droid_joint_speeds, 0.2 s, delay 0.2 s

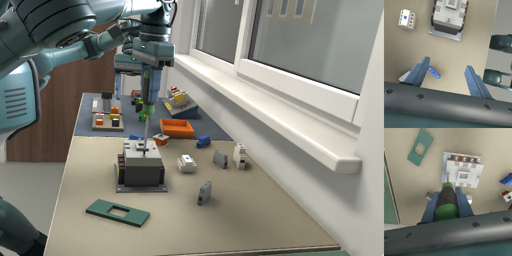R joints 129 27 -101 92 125 -96 39, 421 -91 235, 1 1 -100, -42 91 0, 29. L joints 105 58 -81 116 119 -81 -23, 385 144 175, 3 -46 -89, -100 -8 1, 68. Torso joints 243. Base. Camera 377 -850 402, 19 94 -29, 98 -16 12

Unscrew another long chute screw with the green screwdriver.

[-0.22, 0.01, 0.30, 0.00, -0.16, -0.18, -2.08, 1.00, 0.00, 0.00, 0.00, 0.00, 0.00, 0.00, 0.00, 0.38, -0.002, 0.000, 0.000, 0.00]
